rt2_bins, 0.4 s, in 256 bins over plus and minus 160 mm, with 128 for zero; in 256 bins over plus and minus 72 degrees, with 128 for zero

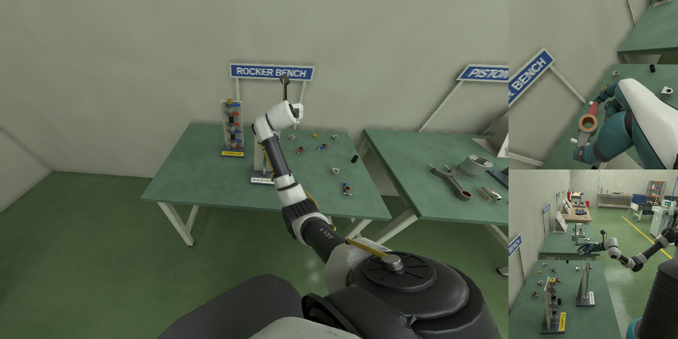R 631 -458 370, 89 -12 -43, -17 -98 -8, 52, tips 15 1 124, 14 91 125, 6 45 63, -10 43 56, -22 42 51. Base. Head -26 44. Camera 85 -42 702, 62 -32 -72, -44 -90 2

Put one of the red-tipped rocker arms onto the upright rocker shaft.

0 122 162 121 131 158 110 157 127 128 128 128 128 128 128 128 128 128 128 128 128 128 128 128 128 128 128 128
